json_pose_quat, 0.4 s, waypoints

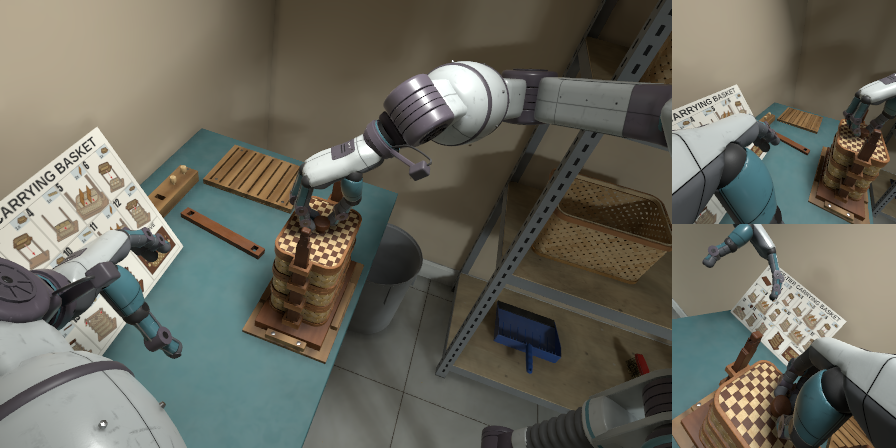R 597 -131 227, 0 1 -100, 96 29 0, 15, tips 15 41 151, 34 80 154, 8 73 152. L 742 133 256, -47 -35 -81, -61 80 0, 119, tips 21 26 145, 30 -142 146, 5 -143 148. Base. Camera 487 457 795, 10 -71 -69, -95 -28 15
{"right": {"position": [0.597, -0.131, 0.227], "rotation": [0.002, -0.594, -0.804, -0.002], "gripper": 0.015, "thumb": [0.015, 0.041, 0.151], "index": [0.034, 0.080, 0.154], "middle": [0.008, 0.073, 0.152]}, "left": {"position": [0.742, 0.133, 0.256], "rotation": [0.292, 0.305, -0.901, 0.098], "gripper": 0.119, "thumb": [0.021, 0.026, 0.145], "index": [0.030, -0.142, 0.146], "middle": [0.005, -0.143, 0.148]}, "base": [0.000, 0.000, 0.000]}

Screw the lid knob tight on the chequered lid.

{"right": {"position": [0.596, -0.127, 0.227], "rotation": [-0.001, -0.709, -0.705, -0.003], "gripper": 0.000, "thumb": [0.031, 0.068, 0.143], "index": [0.031, 0.061, 0.148], "middle": [0.008, 0.066, 0.150]}, "left": {"position": [0.742, 0.134, 0.256], "thumb": [0.022, 0.026, 0.145], "middle": [0.006, -0.142, 0.148]}}
